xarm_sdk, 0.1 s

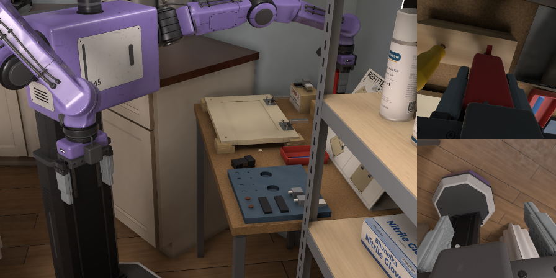R 341 -250 981, 0 0 -100, -1 -100 0, 94. L 389 769 953, 0 0 -100, 79 -62 0, 46. Base. Camera 1145 -757 1548, -60 67 -44, 74 67 1
right.set_servo_cartesian([340.8, -249.6, 980.6, -180.0, 0.2, -0.4])
right.set_gripper_position(850)
left.set_servo_cartesian([388.5, 769.0, 953.2, -179.8, 0.2, 51.9])
left.set_gripper_position(418)
base.move(0.0, 0.0, 0.0)

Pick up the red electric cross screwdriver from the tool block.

right.set_servo_cartesian([340.5, -250.2, 980.6, -179.9, 0.1, -0.4])
left.set_servo_cartesian([388.1, 766.6, 1009.8, -179.9, 0.0, 51.8])
left.set_gripper_position(326)
base.move(-0.2, -0.1, 0.0)
